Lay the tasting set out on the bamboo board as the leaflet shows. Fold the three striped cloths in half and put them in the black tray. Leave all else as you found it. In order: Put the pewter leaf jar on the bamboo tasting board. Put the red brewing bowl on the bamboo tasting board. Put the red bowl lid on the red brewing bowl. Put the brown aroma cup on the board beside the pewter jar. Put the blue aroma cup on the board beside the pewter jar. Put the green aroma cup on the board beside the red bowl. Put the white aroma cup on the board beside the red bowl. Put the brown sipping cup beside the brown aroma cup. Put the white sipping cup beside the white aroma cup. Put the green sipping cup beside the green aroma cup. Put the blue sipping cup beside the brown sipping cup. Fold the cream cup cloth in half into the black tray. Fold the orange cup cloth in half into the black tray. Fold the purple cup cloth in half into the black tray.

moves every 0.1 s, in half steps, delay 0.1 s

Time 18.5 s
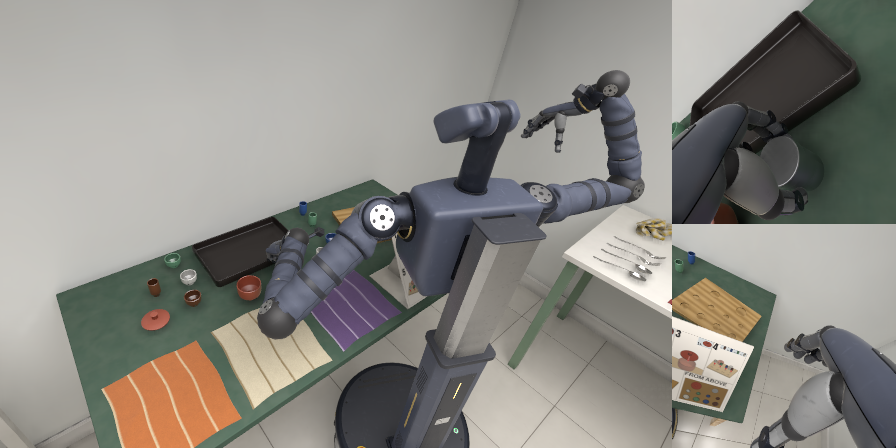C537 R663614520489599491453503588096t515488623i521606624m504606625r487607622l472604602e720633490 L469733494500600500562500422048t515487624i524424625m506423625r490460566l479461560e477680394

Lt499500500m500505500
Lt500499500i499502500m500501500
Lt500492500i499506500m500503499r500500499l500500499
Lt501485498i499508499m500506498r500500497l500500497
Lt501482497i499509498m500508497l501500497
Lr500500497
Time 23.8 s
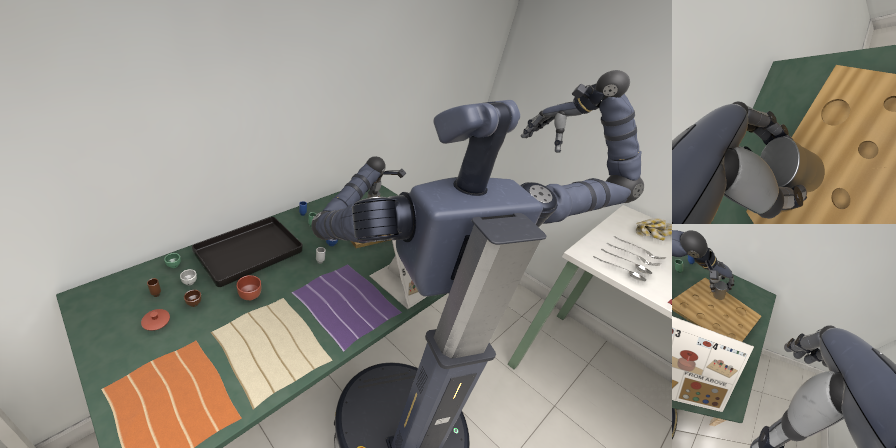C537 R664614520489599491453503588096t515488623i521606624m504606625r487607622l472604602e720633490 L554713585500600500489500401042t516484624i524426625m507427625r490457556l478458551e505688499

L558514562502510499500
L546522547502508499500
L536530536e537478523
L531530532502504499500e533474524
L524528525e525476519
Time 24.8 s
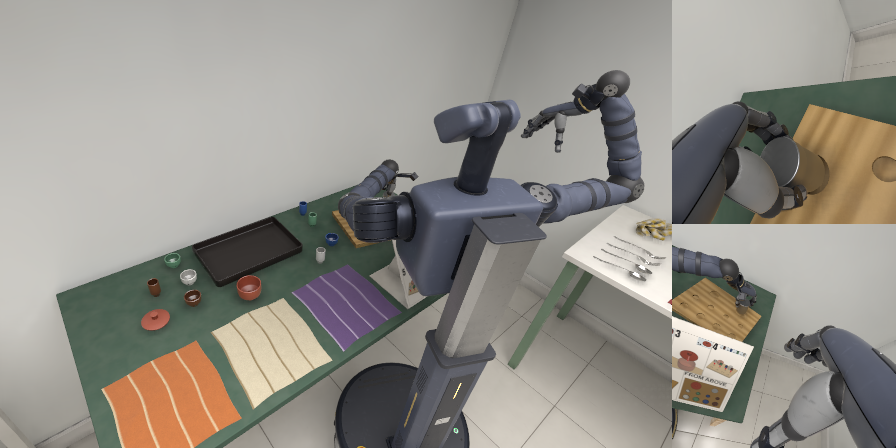C537 R664614520489599491453503588096t515488623i521606624m504606625r487607622l472604602e720633490 L572725603500600500479500402042t516484624i524426625m507427625r490457556l478458551e524678511

hold
L500506500
L499514498e497498502
L499514498e495494503
L497508499e495494503
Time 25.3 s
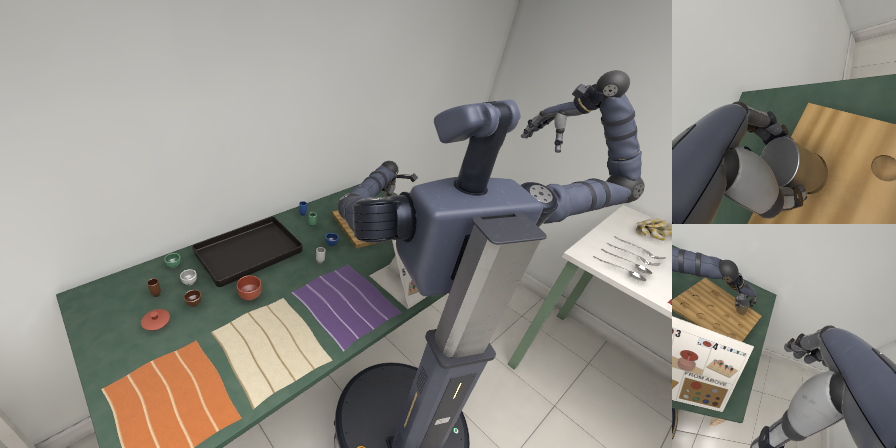C537 R664614520489599491453503588096t515488623i521606624m504606625r487607622l472604602e720633490 L572726603500600500479500402042t516484624i524426625m507427625r490457556l478458551e524678511

L500508500e497494502
L500508500e498494504
hold
L497500499
hold
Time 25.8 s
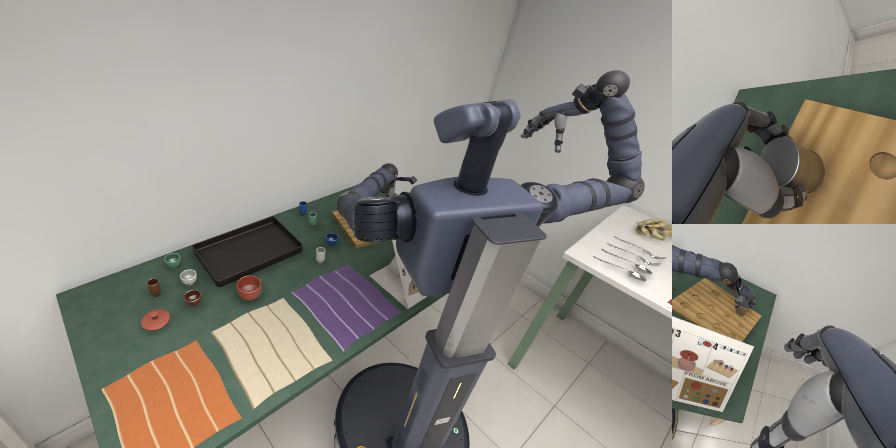C537 R664614520489599491453503588096t515488623i521606624m504606625r487607622l472604602e720633490 L572729603500600500479500402042t516484624i524426625m507427625r490457556l478458551e523677512

hold
Lt500486498i499507499m500506499
Lt500495500i500502500m500502500
Lt500501500i500499500m500499500
Lt500502500i500498500m500498500
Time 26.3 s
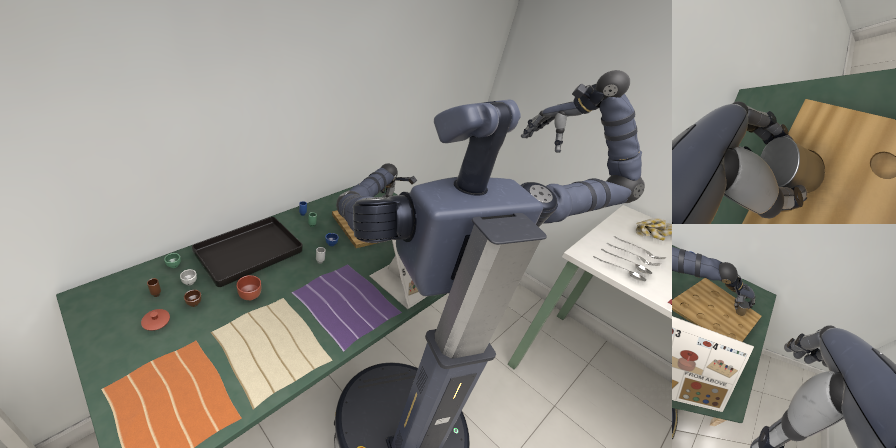C537 R664614520489599491453503588096t515488623i521606624m504606625r487607622l472604602e720633490 L572729603500600500479501402046t516485625i524425626m507425626r490457556l478458551e523677512

Lt500503500i500497500m500497500
Lt500504500i500496500m500496500
Lt500508500i500490500m500489500r500501502l500502504
Lt500506500r500502506l500501503
Lr500502506l501502506
Lr500500502l501501504
L500500500r500500502l500500503
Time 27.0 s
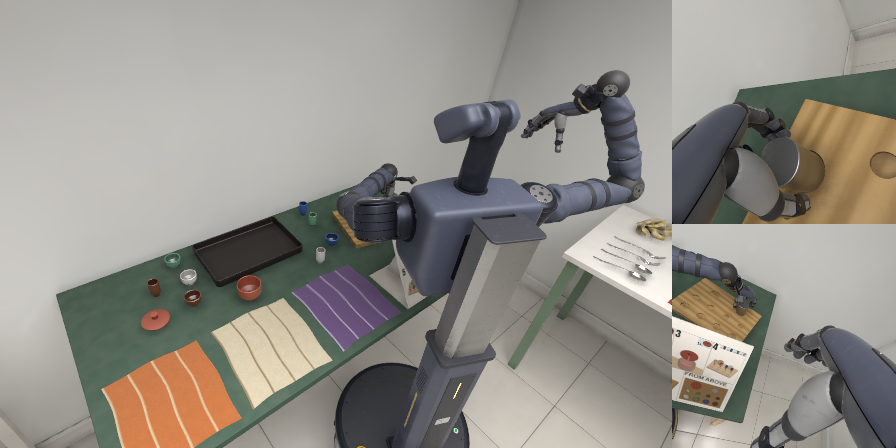C537 R664614520489599491453503588096t515488623i521606624m504606625r487607622l472604602e720633490 L572729603500600500479501402065t515493625i524414626m507414626r490459561l478460555e523677512

Lt500499500r500500502l500500502
hold
Lr500500502
Lr500500502l501500501
L500498500t500505500i500495500m500495500
L500486500t500513500i500487500m500487500e492488506
L500470500t500518499i499485500m500482500e483476511
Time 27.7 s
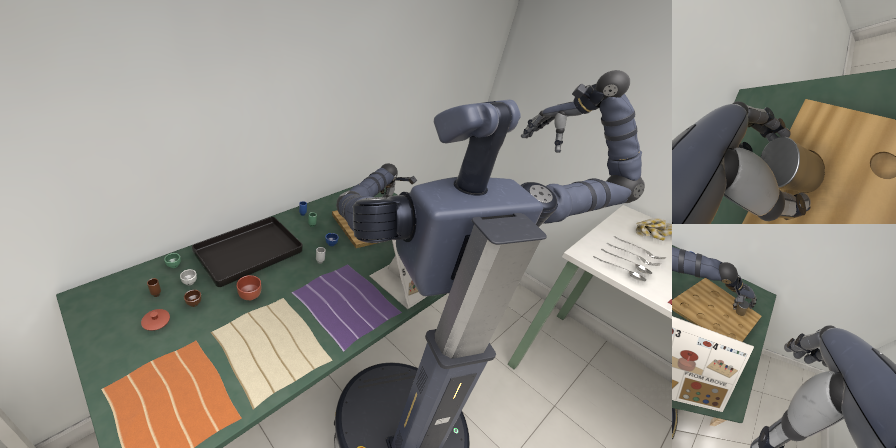C537 R664614520489599491453503588096t515488623i521606624m504606625r487607622l472604602e720633490 L572729603500600500479501402067t515494625i524412626m507412626r490459565l479461559e523677512

L499452498e481472511
L497438495i500494498
L479430480498496501500t500502499
L462430461498490501500
L442446445500484500500
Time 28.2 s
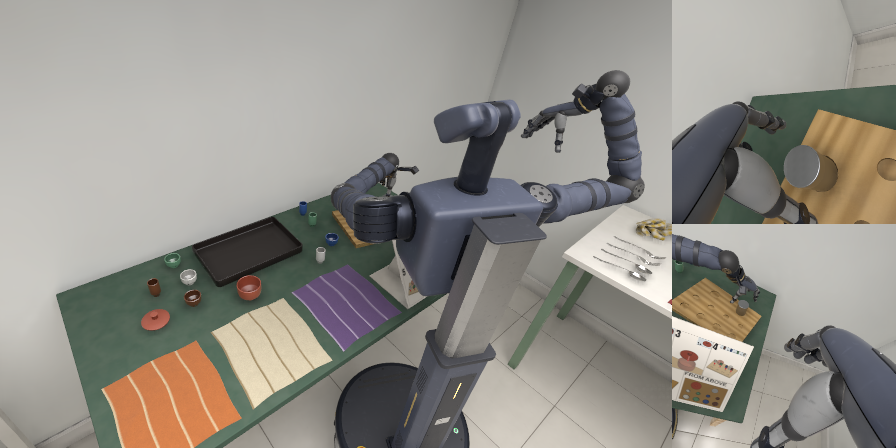C537 R664614520489599491453503588096t515488623i521606624m504606625r487607622l472604602e720633490 L570715601500600500480500402096t515511623i523398626m507394626r490459565l479461559e516671513

L428466432500482500500
L422482427497482499500
L421490425497480499500
L423498424498480501500
L424500426498480501500
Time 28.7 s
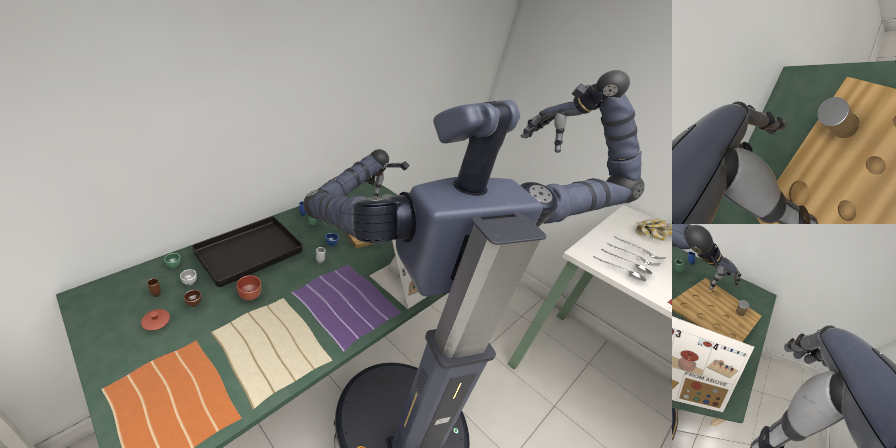C537 R663614520489599491453503588096t515488623i521606624m504606625r487607622l472604602e720633490 L551706584500600501497501400096t515512623i523399626m507394626r490459565l479461559e494674503

L423500424497480499500
L423502424497480499500
L421502425500478500500
L421502425500478500500
L421502425498480501500
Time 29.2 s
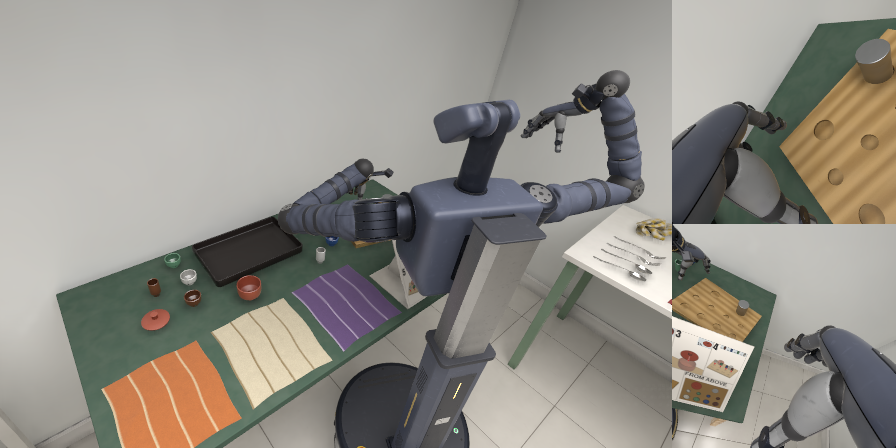C537 R663614520489599491453503588096t515488623i521606624m504606625r487607622l472604602e720633490 L530705563500600501516501401096t515512623i523399626m507394626r490459565l479461559e476677485

L423502424497480499500
L423500424497480499500
L422500427498480501500
L424500426498480501500e454462413
L424500423498480501500e455448407
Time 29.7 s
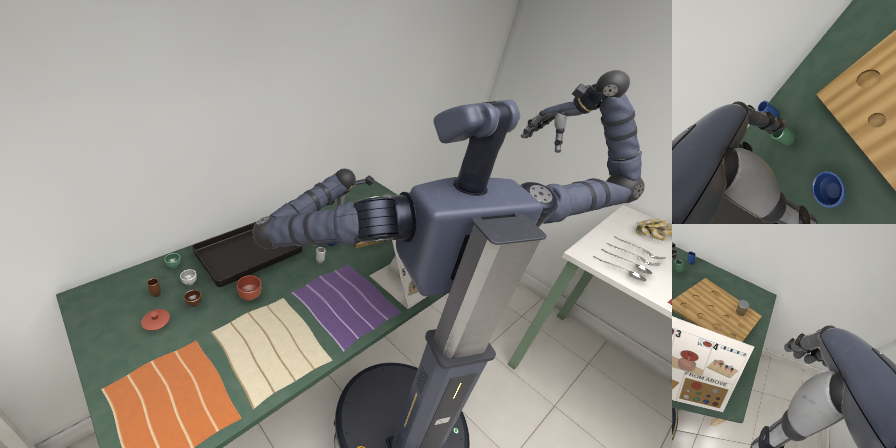C537 R663614520489599491453503588096t515488623i521606624m504606625r487607622l472604602e720633490 L509705542500600501535501406096t515512623i523399626m507394626r490459565l479461559e461673463

L424500423500480500500
L426500425500480500500
L427500424497480499500
L429500422497480499500
L428500421500480500500
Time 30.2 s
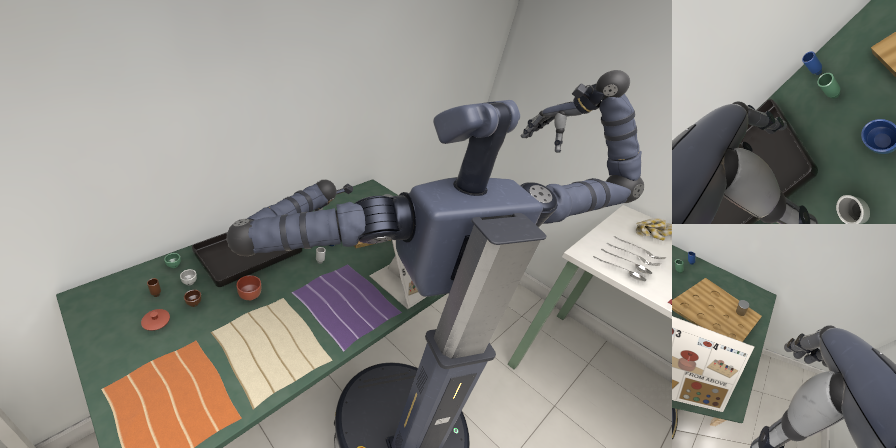C537 R663613520489599491453503588096t515488623i521606624m504606625r487607622l472604602e720633490 L488705521500600500553500415096t515512623i523399626m507394626r490459565l479461559e451655436

L429498420500480500500
L431498419500480500500
L431500419500480500500
L429500420500480500500e540402442
L431500419498480501500
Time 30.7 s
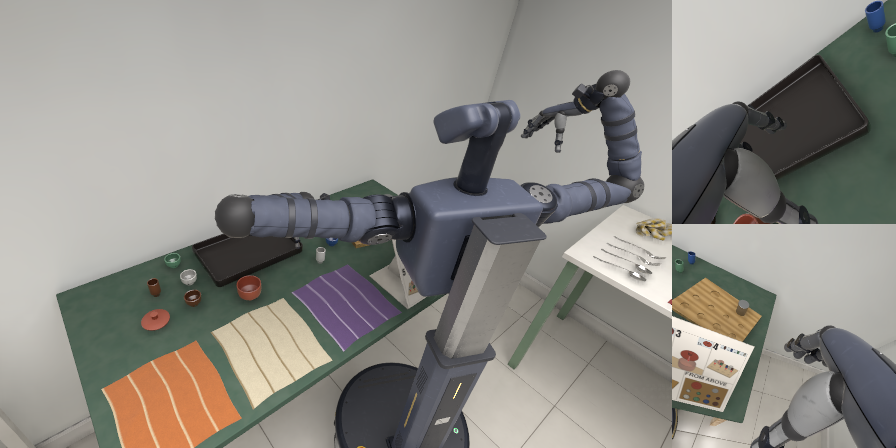C537 R663614520489599491453503588096t515488623i521606624m504606625r487607622l472604602e720633490 L469705499500600501568501427096t515512623i523399626m507394626r490459565l479461559e455621414

L431502419498480501500
L431506419500480500500
L433514422500480500500
L438522429500482500500
L453532445499486498500
